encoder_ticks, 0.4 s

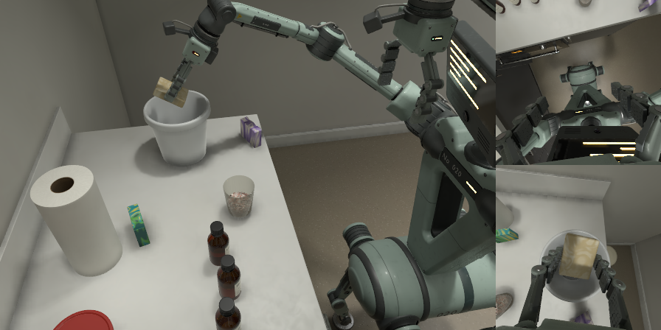R joints 122 38 -95 58 -93 86 30, 751 -338 224, 55 -10 -83, -19 -98 -1, 61. L joints 161 14 -105 76 -24 111 -115, 333 4 347, 0 0 -100, 0 -100 0, 116. Torso joints 282. Camera 692 518 710, -11 -73 -67, -99 16 -1
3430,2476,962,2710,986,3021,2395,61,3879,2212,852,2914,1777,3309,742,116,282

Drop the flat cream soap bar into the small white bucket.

3373,2452,957,2653,1023,3059,2364,49,3879,2212,852,2915,1777,3309,742,116,282
